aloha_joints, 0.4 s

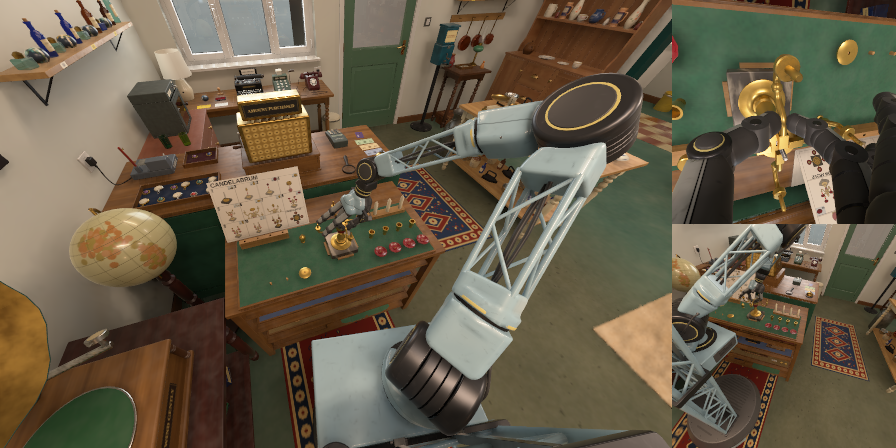R joints 51 46 65 120 -36 42 -66, 605 68 208, -2 29 -96, -16 94 29, 2, tips 0 -14 175, 30 99 175, 0 11 177, -30 107 171. Torso joints 535. Base. Head -8 49. Camera 17 192 909, 65 -9 -75, -14 -99 0
[0.893, 0.803, 1.138, 2.093, -0.637, 0.742, -1.151, 0.01, 0.000, -0.014, 0.175, 0.030, 0.099, 0.175, 0.000, 0.011, 0.177, -0.030, 0.107, 0.171, 0.535, 0.000, 0.000, 0.000, -0.140, 0.854]

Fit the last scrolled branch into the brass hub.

[0.881, 0.811, 1.119, 2.096, -0.650, 0.727, -1.146, 0.00, 0.000, 0.008, 0.164, 0.030, 0.099, 0.175, 0.000, -0.021, 0.159, -0.030, 0.109, 0.170, 0.535, 0.000, 0.000, 0.000, -0.142, 0.854]
